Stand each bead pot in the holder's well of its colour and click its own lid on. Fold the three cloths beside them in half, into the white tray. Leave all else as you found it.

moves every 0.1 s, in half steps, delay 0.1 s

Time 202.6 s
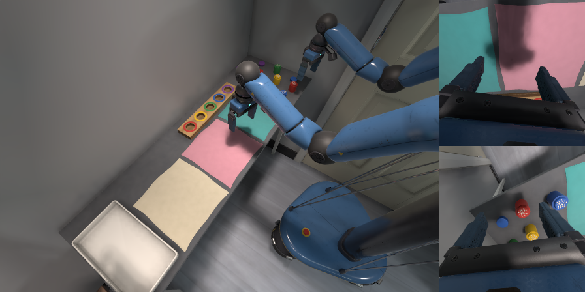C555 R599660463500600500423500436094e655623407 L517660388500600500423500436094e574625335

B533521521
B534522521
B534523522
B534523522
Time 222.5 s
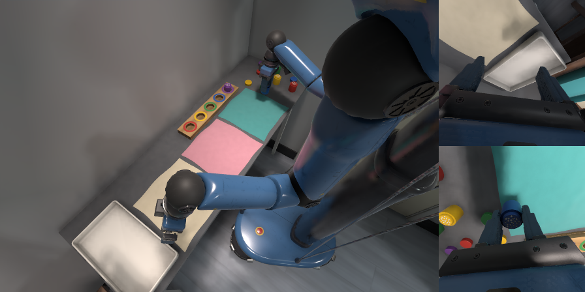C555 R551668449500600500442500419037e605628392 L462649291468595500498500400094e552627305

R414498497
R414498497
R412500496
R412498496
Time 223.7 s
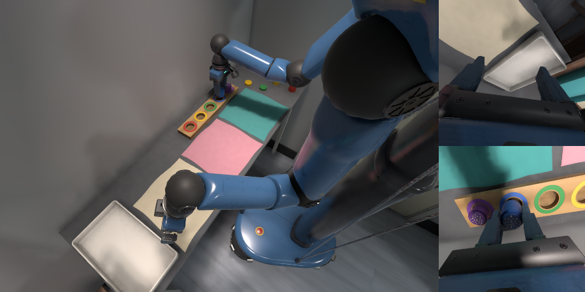C555 R498670447500600500442500419037e570618410 L462649291468595500498500400094e552627305

hold
R501502499
hold
hold
R500504500
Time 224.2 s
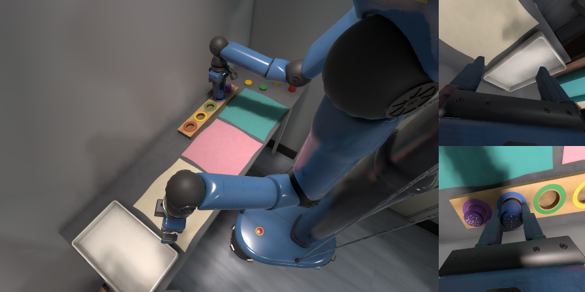C555 R498672447500600500442500419037e569618410 L462649291468595501498500400094e552627305

R500510500
R501514499
R501514499
R500514500
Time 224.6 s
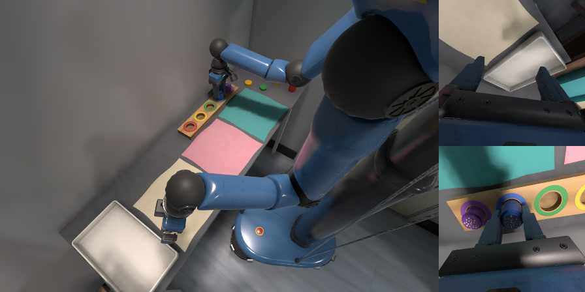C555 R498675447500600500442500419037e569618410 L462649291468595500498500400094e552627305

R500514500
R500514500
R501512501
hold
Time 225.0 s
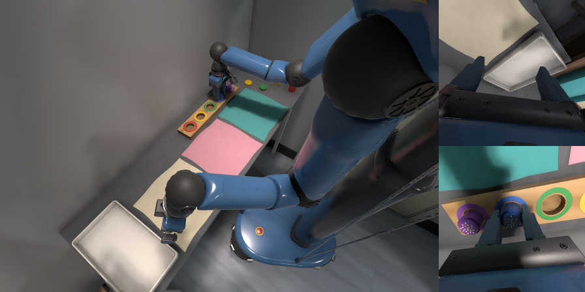C555 R498678447500600500442500419037e569618410 L462649291468595500498500400094e552627305

R500500500
hold
hold
R501500499500500500521
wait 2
R500500500
hold
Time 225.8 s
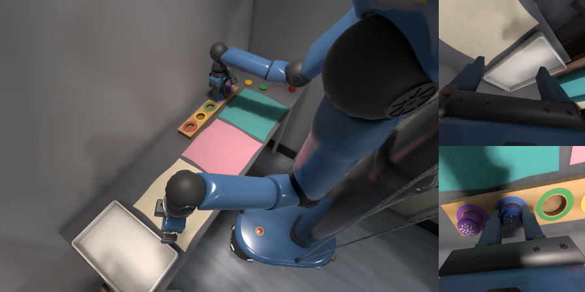C555 R498678447500600500442500419042e569618410 L462649291468595501498500400094e552627305

hold
hold
hold
R500492500
R500480500
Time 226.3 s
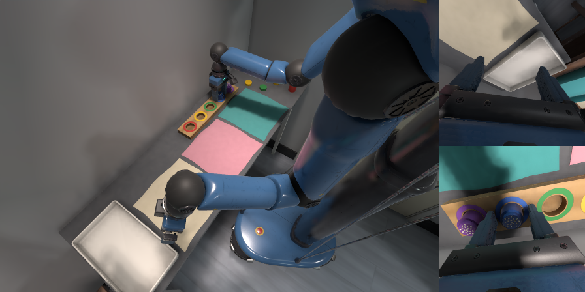C555 R498678447500600500442500419058e569618410 L462649291468595500498500400094e552627305

R500464500
R504452501
R517452511
R534464525
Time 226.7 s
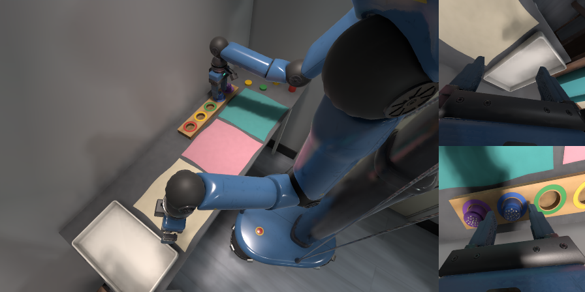C555 R498671447500600500442500419058e569618410 L462649291468595500498500400094e552627305

R556480540
R572494550
R580500555
R582500556
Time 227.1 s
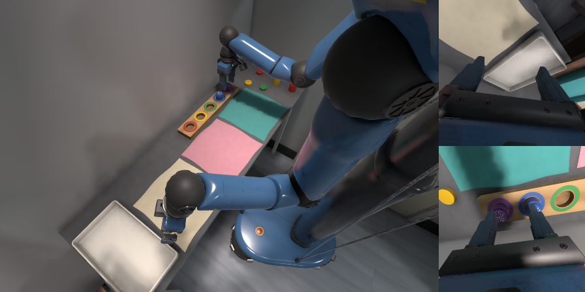C555 R509666455499600500442500419058e576620411 L462649291468595501498500400094e552627305

R580500555
R580500555
R580500555
R580500555
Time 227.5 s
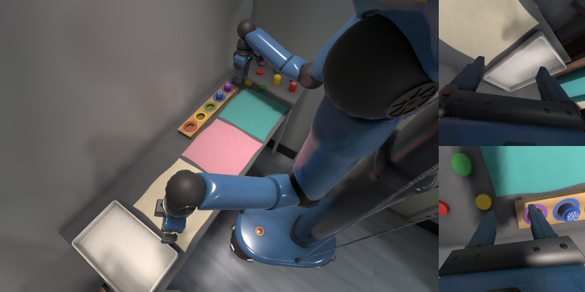C555 R527666468499600500442500419058e584622413 L462649291468595501498500400094e552627305

R580500555
R582500556
R582500556
R580500555
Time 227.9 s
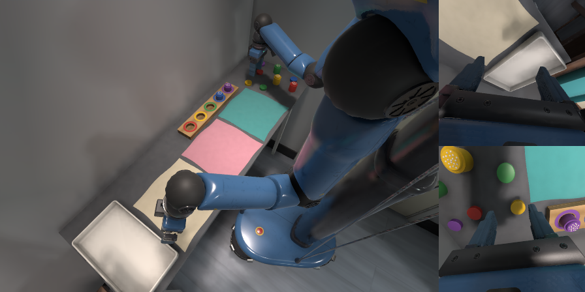C555 R546666480499600500442499419058e590623415 L462649291468595501498500400094e552627305

R579500557
R579498557
R580498555
R576502551
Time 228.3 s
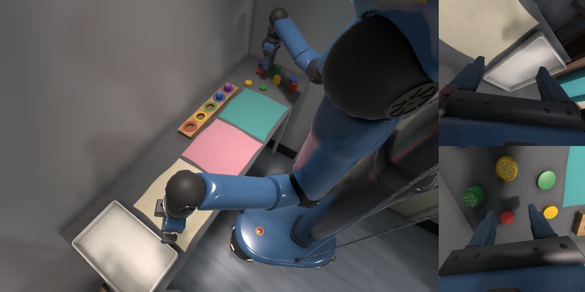C555 R563666492499600500442499418058e594622420 L462649291468595501498500400094e552627305

R562508543
R546514533
R526518516
R509516505
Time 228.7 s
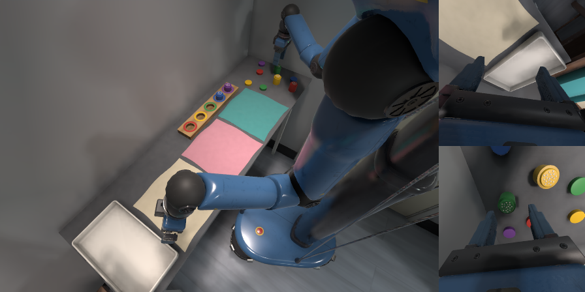C555 R577668502499600500442499419058e597621425 L462649291468595501498500400094e552627305

R501510501
hold
hold
R500504500
